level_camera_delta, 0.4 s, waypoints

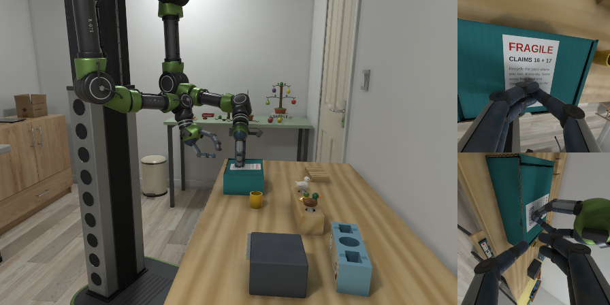R -51 293 1193, 78 48 -41, 55 -83 8, 15, tips 0 -17 146, 12 16 147, -12 15 147. L 44 336 1176, -1 98 -21, -8 -21 -97, 0, tips 0 6 144, 12 0 145, -12 -1 145. Base. Camera 423, 0 24 97, 100 -1 0

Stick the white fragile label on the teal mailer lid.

R500492488500500500511t500493500i500507500m500507500 L500492502501500501500t500493497i500503499m500504498 B500500500
